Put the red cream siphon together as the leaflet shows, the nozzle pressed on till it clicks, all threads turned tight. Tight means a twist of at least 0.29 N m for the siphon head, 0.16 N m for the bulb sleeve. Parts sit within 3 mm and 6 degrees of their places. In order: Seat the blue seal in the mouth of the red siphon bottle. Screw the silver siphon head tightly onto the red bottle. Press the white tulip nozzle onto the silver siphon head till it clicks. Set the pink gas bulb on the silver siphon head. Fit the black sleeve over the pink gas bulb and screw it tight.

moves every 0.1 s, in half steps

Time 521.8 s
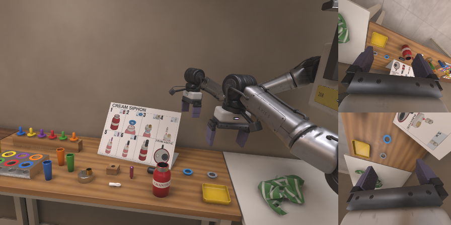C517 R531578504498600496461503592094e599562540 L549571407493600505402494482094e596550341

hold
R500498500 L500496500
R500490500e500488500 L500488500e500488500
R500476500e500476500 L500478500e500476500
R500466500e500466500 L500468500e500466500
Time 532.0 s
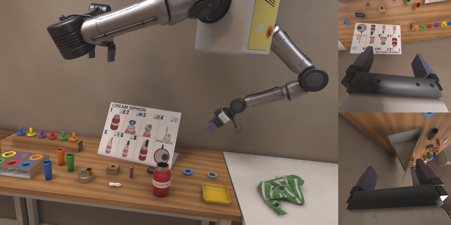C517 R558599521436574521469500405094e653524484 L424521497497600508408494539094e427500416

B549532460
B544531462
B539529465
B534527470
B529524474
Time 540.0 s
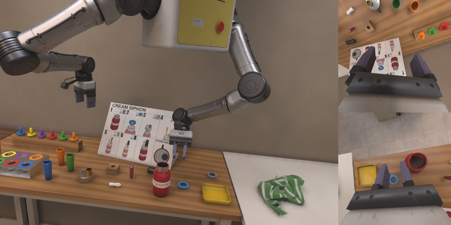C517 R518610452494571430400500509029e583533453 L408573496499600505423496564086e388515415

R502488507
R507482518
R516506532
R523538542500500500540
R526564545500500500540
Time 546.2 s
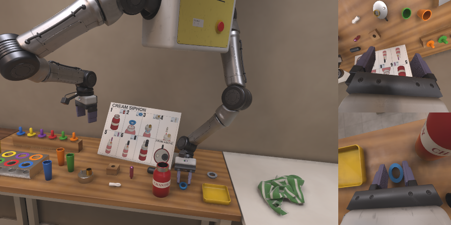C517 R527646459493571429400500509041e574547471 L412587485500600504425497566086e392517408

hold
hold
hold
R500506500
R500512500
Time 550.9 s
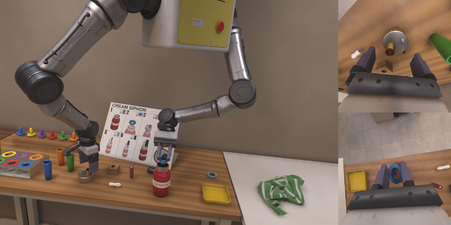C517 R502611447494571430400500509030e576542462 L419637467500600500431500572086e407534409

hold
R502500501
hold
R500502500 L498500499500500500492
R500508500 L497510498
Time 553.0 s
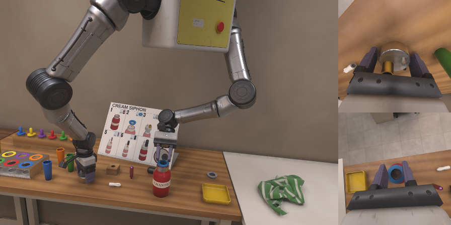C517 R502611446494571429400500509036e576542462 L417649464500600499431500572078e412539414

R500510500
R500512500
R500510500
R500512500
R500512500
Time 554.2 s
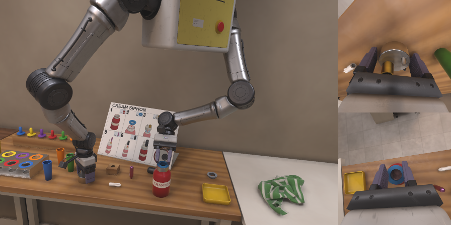C517 R502614446494570429400500509036e575543463 L417649464500600499431500572078e412539414

R504484508496506502500 L503480500
R506478515492512504500 L507460498
R514488521483522510500 L522440494500504500500e477470468
R522504527474532515540 L545424494500506500500e478466463
R526522532466542519540 L570418490501508498500
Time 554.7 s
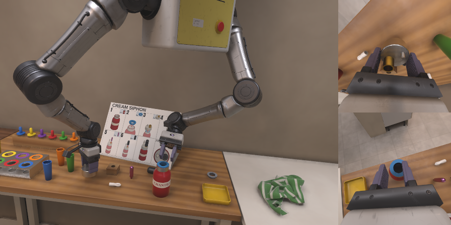C517 R506612451474557422404494528036e581541463 L424634463500600500433500574063e408533407

R528534533460546520540 L589424484501512498500
R529542532457546520540 L606434479500512500500
R523542530457544520540 L612444481500512500500e542514461
R516540522463538520539 L614450481498514499500e564526458
R509536514469528514500 L617456480498514499500e576530459
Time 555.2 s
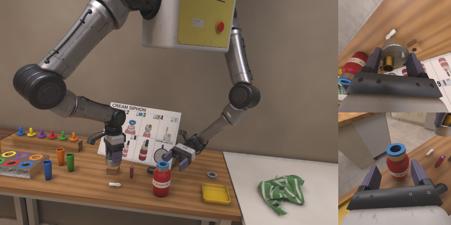C517 R512623459436520426424496565078e580544469 L453618458500600499442501582063e415533396

R502530507477518510500 L617462480500512500500e578528466
R499524502485512506500 L620468480500512500500e576528475
R497518498492506504500 L621472479500514500500e586528475
R496514495496502502500 L620476480500514500500e588524479
L610482480500510500500e576520489
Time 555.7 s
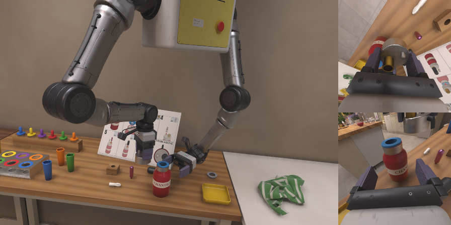C517 R512628459430508430429500571094e573549475 L485610453500600500453500588063e438541389

L598488483500508500500e562518497
L581498486501508498500e552514501
L563504490501506498500e540510503
L540512493500504500500
L521516496
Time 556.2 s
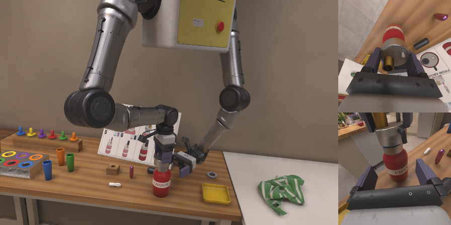C517 R512628459430509429429500570094e573549475 L502611450500600500457500590063e451544389

L508510499
hold
hold
hold
R493504492500500500494
R483508482
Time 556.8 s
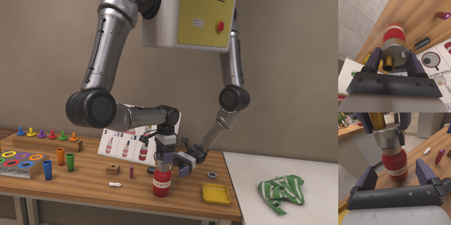C517 R511628458430509429429500570094e572549475 L502611450500600499457501591063e452545389

R474510475
R472510471
R472510471
R473510472
R480506480
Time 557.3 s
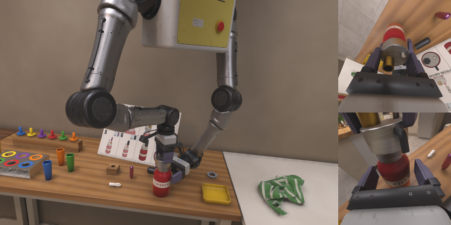C517 R503631451430508429429500571088e564551475 L502611450500600500457500591063e452545389

R485504486500502500472
R495504494
hold
hold
hold
hold
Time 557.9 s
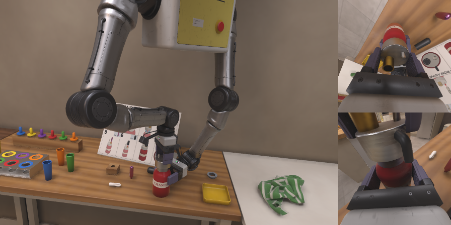C517 R501632449429508430430500571073e561551475 L502612450500600500457500590063e452545389

L500504500
L500508500
L500506500499500502500
hold
hold
L499502502
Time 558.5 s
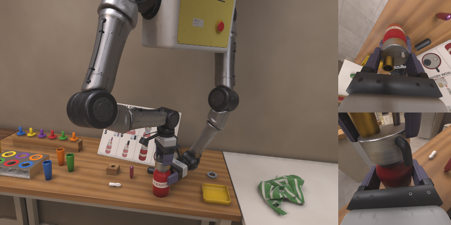C517 R501632449429508430430500571073e561551476 L502613450499600500457500590063e452545389

Le526494482
Le556486465
Le573480460
L500502503e578476463
L500502503500500500500e582474467
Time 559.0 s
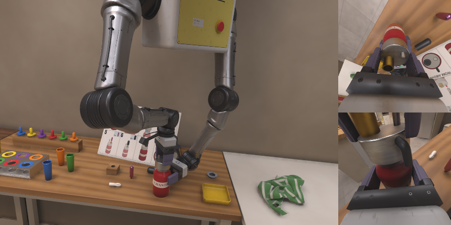C517 R501632449429508430430500571073e561551476 L502613450499600500457500591063e466541382

Le586474472
Le588472479
Le590470487
Le592468494
Le593468502
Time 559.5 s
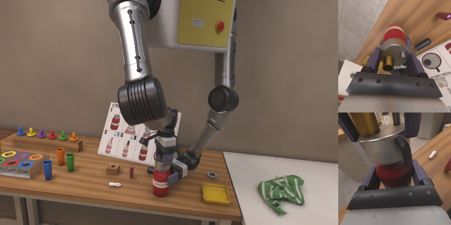C517 R501632449429508430430500571073e561551476 L502613449499600500458500591063e489533377

Le568476506
hold
L499502502
hold
hold
L499502502500524500500
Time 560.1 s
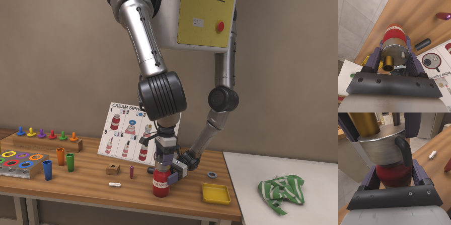C517 R501632449429508430430500571073e561551476 L502613449499600500458500591063e498530377

L499502502500552500500
L499502502500580500500
L499502502500600500500e406534505
L499502502500612500500
L496502502500614500500
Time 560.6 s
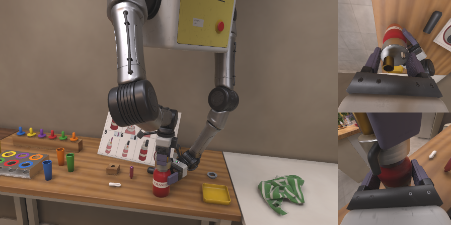C517 R501632449429508430430501571073e561551476 L502613449499600500531500595063e479536377

L498502503500614500500e402532527
L498502503500614500500
L496502502502614501500
L496502502503614500500
R501500498 L496502505500614500500e423522550
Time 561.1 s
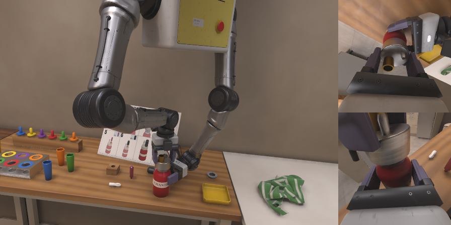C517 R501632449429508430430501571073e561551475 L502613449500600500598500521063e457543385

L496502505500614500500
L496502505502612501500
L498502503503614500500
L498502506502614501500e442514564
R501500498503498500500 L498502506502614501500
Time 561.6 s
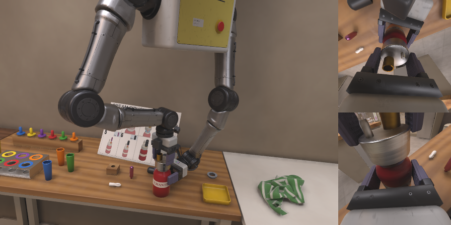C517 R501632449429508430430501571073e561551476 L502613449501600500567499426063e440547400

L499502504502612501500
L499502504503614500500
L499502504503614500500e457506578
L501502506502612501500
L502502504502614501500
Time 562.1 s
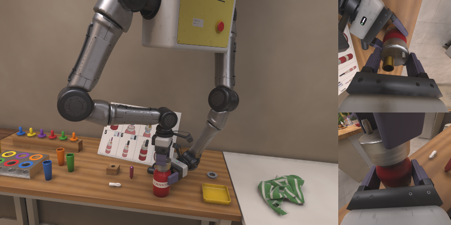C517 R501632449429508430430500571073e561551476 L502614450501600499470499404063e429549418

L500502503503616500500
L500502503501614498500
L502502501501614498500
L500502500500614500500e490496570
L500502500501610498500e496498535
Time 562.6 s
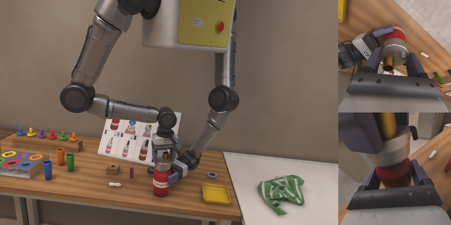C517 R502632449429508430429500571073e562551476 L502614450500600499402500478063e423549440

L500502500501592498500e500500507
L500502500502566501500e501500498
L500502500500536500500
L497502500500514500500
hold
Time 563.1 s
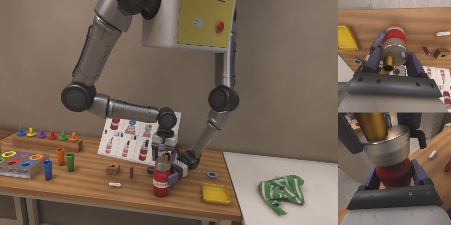C517 R501632449429509430430500571073e562551475 L502614450500600499404500529063e423549441

hold
L500498500500500500500
hold
hold
hold
L500500500500500500514
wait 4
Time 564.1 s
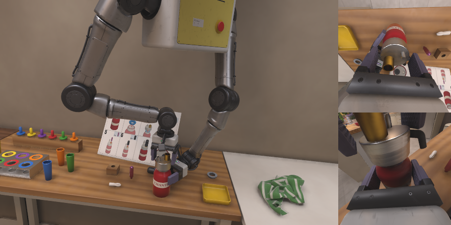C517 R502632449429509430429500571073e562551475 L503614450500600499404500529077e424549441

hold
L498498499
L496496499
L496492499500492500500
L498492499500470500500
